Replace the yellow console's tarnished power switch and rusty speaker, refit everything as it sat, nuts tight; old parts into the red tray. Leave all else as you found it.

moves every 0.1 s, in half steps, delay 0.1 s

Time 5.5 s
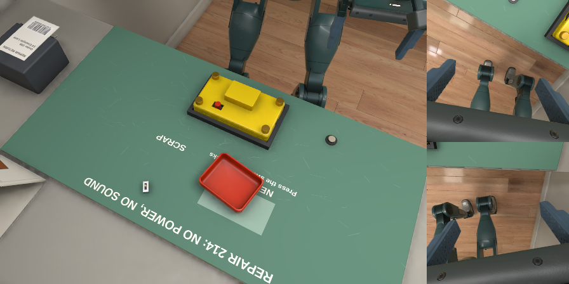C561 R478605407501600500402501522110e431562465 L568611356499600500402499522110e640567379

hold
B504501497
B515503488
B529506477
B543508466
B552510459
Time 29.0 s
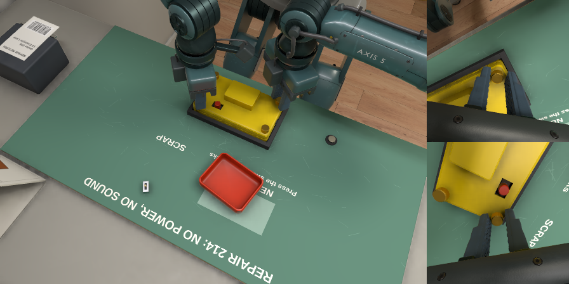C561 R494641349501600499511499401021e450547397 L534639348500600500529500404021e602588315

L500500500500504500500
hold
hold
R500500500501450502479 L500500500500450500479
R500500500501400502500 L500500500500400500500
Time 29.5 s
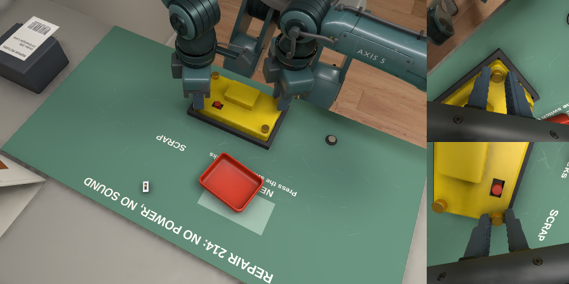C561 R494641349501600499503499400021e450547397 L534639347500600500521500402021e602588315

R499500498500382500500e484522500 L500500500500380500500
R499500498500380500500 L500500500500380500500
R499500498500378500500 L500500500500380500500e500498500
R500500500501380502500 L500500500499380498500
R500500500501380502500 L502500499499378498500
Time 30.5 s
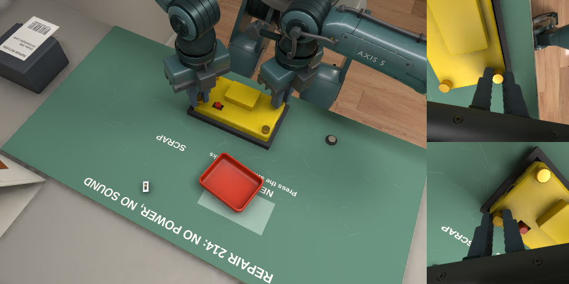C561 R494640349501600500584499554015e444558398 L534639347499600500573501569015e602590315

R500500500501378502500 L500500500500380500500
R500500500500378500500e494512502 L500500500500380500500e497500500
R500500500500378500500 L500500500500378500500
R501500502500380500500 L500500500500378500500
R500500500501380502500 L500500500500380500500
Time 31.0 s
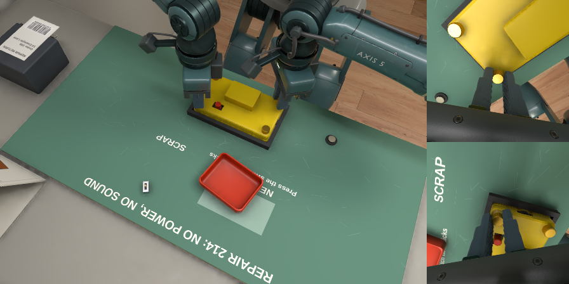C561 R494640349501600500488500599015e442562399 L534639347499600500470500595015e602592315

R500500500501380502500e497508500 L500500500502380499500
R500500500501378502500 L500500500502378499500
R500500500501380502500 L500500500500380500500
R500500500501378502500e497510500 L498500501499378498500e497500500
R500500500501380502500 L498500501499380498500
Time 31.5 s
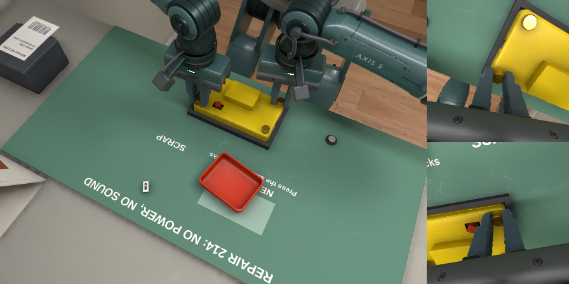C561 R494640349501600500402501522015e441566399 L534639347499600500400499503015e602594316

R500500500501378502500 L500500500500378500500
R500500500500388500500e497504503 L500500500500388500500
R500500500500430500500 L500500500500430500500
L500500500500474500500
R500500500500496500500
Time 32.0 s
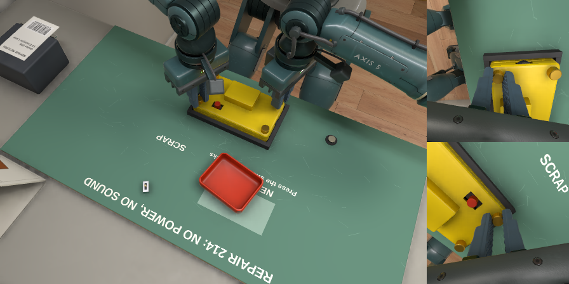C561 R494640349501600500420501440015e440567399 L534639347500600500432500426015e602596316

hold
hold
R500500500500550500510 L500500500500550500510
R500500500500600500506 L500500500500600500506
R500500500500618500500 L500500500500618500500
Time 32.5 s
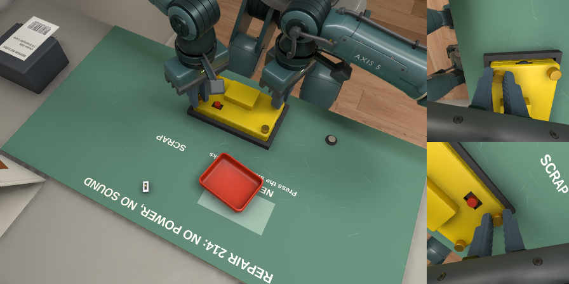C561 R494640349501600500408501460022e440567399 L534639347500600500417500444024e602596316

R500500500500620500500e504486499 L500500500500620500500
R500500500499622498500 L500500500500622500500
R500500500499620498500 L500500500500620500500e499486498
R498502501500620500500 L500500500500620500500
R500500500500620500500e506484498 L500500500500620500500
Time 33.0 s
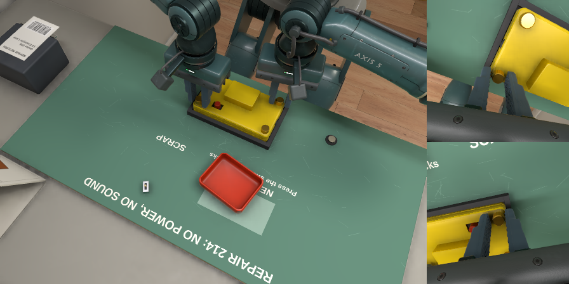C561 R494640349501600500424501565021e441564399 L534639347500600500413500550021e602593315

R502498499499620498500 L502500499500620500500
R500500500499622498500 L500500500500622500500
R498502501500620500500e507484499 L500500500502620499500
R500500500500620500500 L500500500502620499500
R502498499499620498500 L500500500501622502500
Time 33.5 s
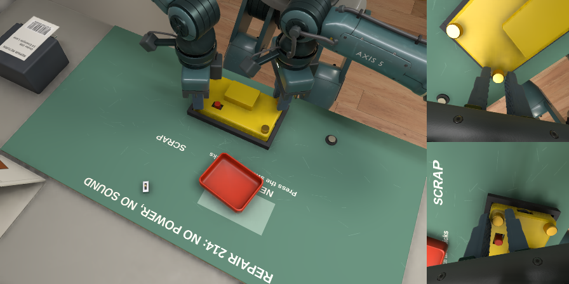C561 R494641349500600500525500597021e443560398 L534639347500600500507500600021e602591315

R500498500499620498500 L498500501501620502500
R500500500500622500500e509480498 L500500500500620500500e499488498
R500500500500622500500 L500500500500622500500
R500500500499620498500 L500500500500620500500
R500500500499620498500e510480499 L500500500500620500500
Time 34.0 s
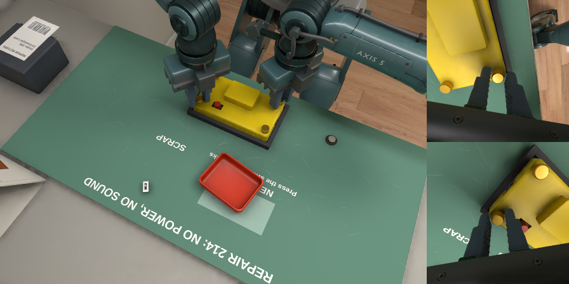C561 R494640349501600500598499519021e445556398 L534639347500600500593500537021e602590315

R500500500500620500500 L500500500500622500500
R502500499500622500500 L500500500501622502500
R500500500500622500500e514476498 L500500500501620502500
R500500500499620498500 L500500500500620500500
R500500500499620498500 L500500500500622500500
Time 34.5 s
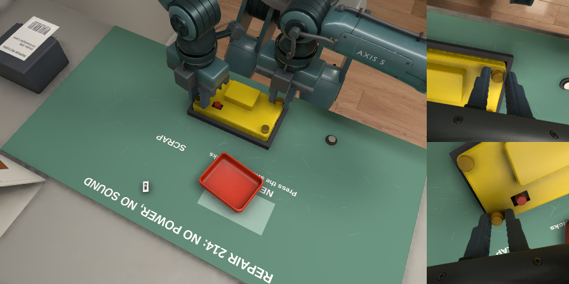C561 R494640349500600500560499420021e448550398 L534639347500600500574500432021e602589315

R501500502500620500500e520474499 L500500500500620500500e502490499
R500498500500620500500 L500500500501620502500
R500498500500612500500 L500498500501612502500
R500500500500570500500 L500498500500570500500
L500500500500526500500
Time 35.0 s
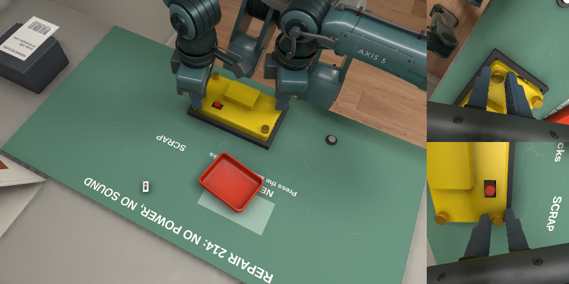C561 R494640349500600500460500409021e453544397 L534639347500600500477500403021e602587315

hold
R500500500499500498500
hold
hold
R500500500501450502479 L500500500500450500479
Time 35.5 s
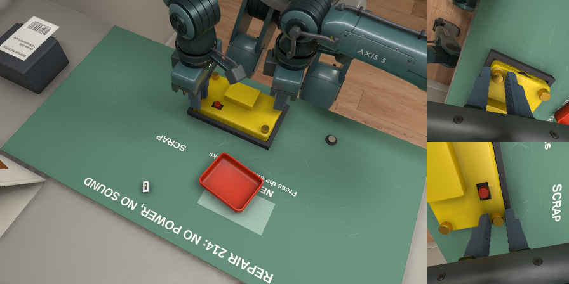C561 R494640349501600499455500411021e453544397 L534639347500600500472500404021e602587315

R500500500501400502500e484520500 L500500500500400500500
R500500500501382502500 L500500500500382500500
R500500500500378500500 L500500500499378498500e497498500
R500500500500380500500 L502500499499380498500
R500500500501380502500 L500500500500380500500
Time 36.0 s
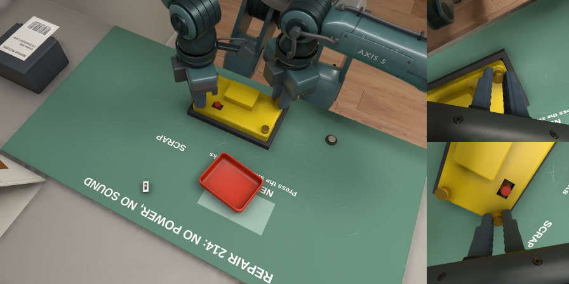C561 R494640349501600499544499410014e448550398 L534639348500600500560500420015e602588315

R500500500501380502500 L500500500500380500500
R499500498500378500500 L500500500499378498500
R499500498500380500500e491516502 L500500500499380498500e500500500
R499500498501380502500 L500500500500378500500
R500500500501380502500 L502500499500378500500
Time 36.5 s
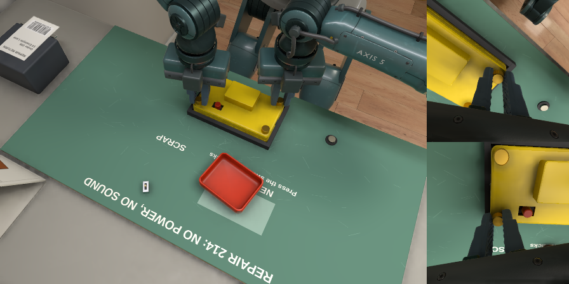C561 R494640349501600500600499501014e445556398 L534639348499600500598501519015e602589315

R500500500500380500500 L500500500500380500500
R500502500500378500500e493514501 L500500500500378500500
R500500500501378502500 L500500500500380500500
R500500500501378502500 L500500500500378500500e500502500
R500502500500380500500 L500500500500380500500
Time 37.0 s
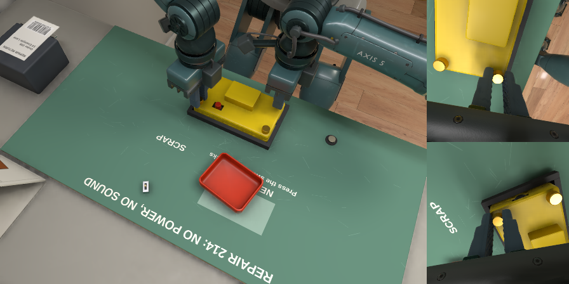C561 R494640349501600500542500591014e443560398 L534639347499600500526500597015e602591315

R500502500500380500500 L500500500500380500500
R501502502500380500500e497510500 L500500500500380500500
R501502502501378502500 L500500500502378499500
R501502502501378502500 L500500500500378500500
R500502500501378502500 L500500500500378500500e498502501
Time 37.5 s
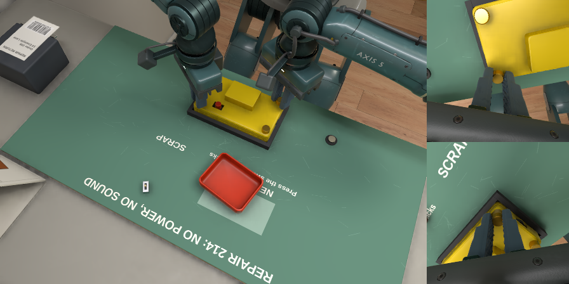C561 R494640349501600500437501577014e441564399 L534639347499600500424500565015e602594316

R500502500501380502500 L498500501500380500500
R498502501500380500500 L500500500500380500500
R498502501500380500500e497508503 L500500500500378500500
R498502501501380502500 L500500500500380500500
R498500501501386502500 L500498500500388500500e498502501
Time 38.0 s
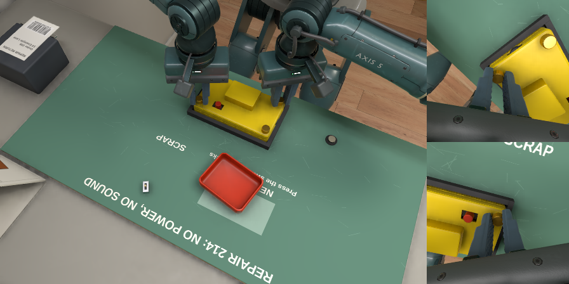C561 R495640349501600499403501477014e440567399 L534639347499600500409499459015e602596316

R498496501501430502500 L498494501500430500500
R500490500500476500500 L498490501500474500500
L500492500
R500496500500500500500
hold
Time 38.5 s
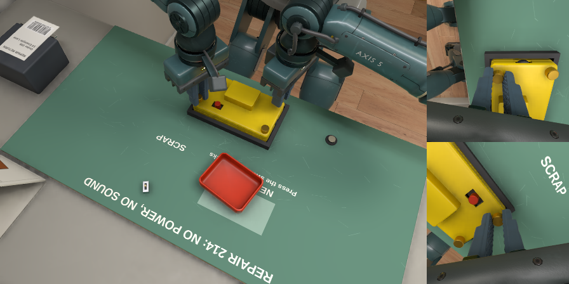C561 R494639349501600500421501438014e440567399 L534637348499600500434500425015e602595316

hold
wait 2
R494490502500522500500 L507490496500522500500
R487482506500548500500 L513482491500546500500
R477484510500574500500 L521484487500574500500
R472492514500594500500e487486525 L527492485502594499500
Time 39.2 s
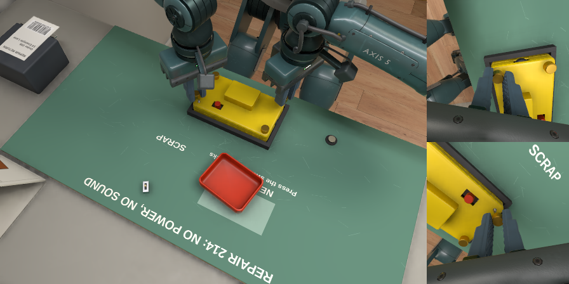C561 R492636350501600500406501467014e438565402 L537635346499600500413499450015e605593316

R471498515500602500500e485484529 L529496485502602499500
R471500515500602500500e487488527 L531498484500602500500
R471504515500602500500e485494526 L531504484500602500500
R472510514500594500500e487498522 L527512485500596500500
R481528509500564500500 L518530490500566500500
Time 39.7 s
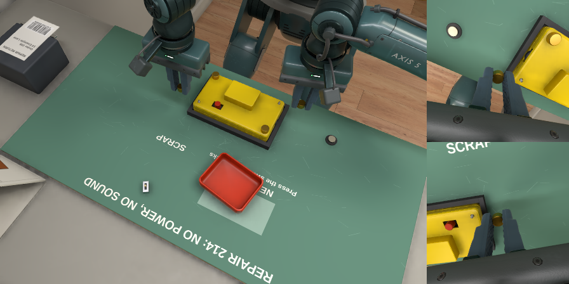C561 R484637354501600500417500556014e435563409 L545635342500600500408500539015e615592316

R490544504500530500500 L509544495500532500500
R497550500500510500500 L503548497500512500500
R500544500 L500544500
R500532500 L501532502
R500520500500500500510 L500520500500500500510
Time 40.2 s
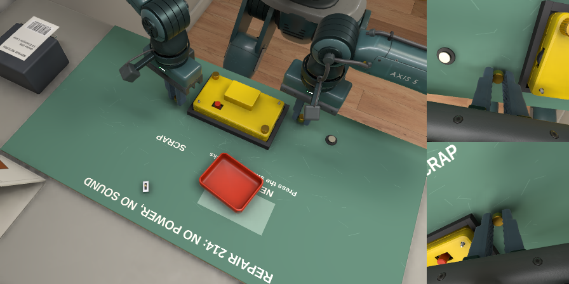C561 R482648354501600500426500567014e434568407 L546647341500600500415500553015e617597318

R500508500500500500509 L500510500500500500508
hold
hold
hold
hold
R500482500 L500480500
